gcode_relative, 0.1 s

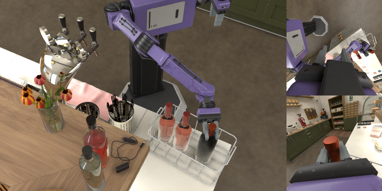R 803 -44 53, 96 -26 -12, -26 -96 0, 32. L 421 99 333, 0 0 -100, 99 -11 0, 48. Camera 1415 -576 1486, -52 19 -83, 33 95 1

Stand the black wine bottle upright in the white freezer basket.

T1 G91 G1 X0.0 Y0.0 Z0.0 A0.0 B0.0 C0.0 S0.0
